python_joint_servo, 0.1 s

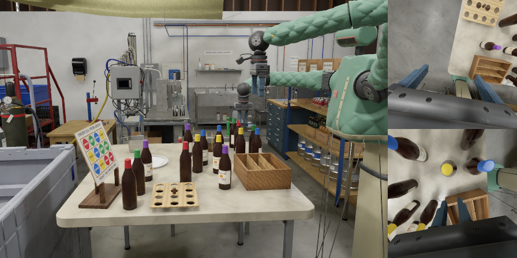R joints 91 59 -96 122 -93 85 -27, 650 -255 299, 0 1 -100, -100 0 0, 24. L joints -30 130 30 104 122 -77 31, 726 418 546, 0 0 -100, 0 -100 0, 110. Torso joints 923. Base. Camera 1054 1752 667, -4 -98 -20, -100 4 -1
right.servo_j([1.588, 1.025, -1.676, 2.131, -1.615, 1.476, -0.465])
right.gripper.move(0.024)
left.servo_j([-0.515, 2.268, 0.532, 1.821, 2.129, -1.340, 0.546])
left.gripper.move(0.110)
torso.move(0.923)
base.move(0.000, 0.000, 0.000)

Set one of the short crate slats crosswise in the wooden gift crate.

right.servo_j([1.590, 1.096, -1.678, 2.072, -1.610, 1.476, -0.585])
left.servo_j([-0.516, 2.268, 0.532, 1.821, 2.128, -1.339, 0.547])
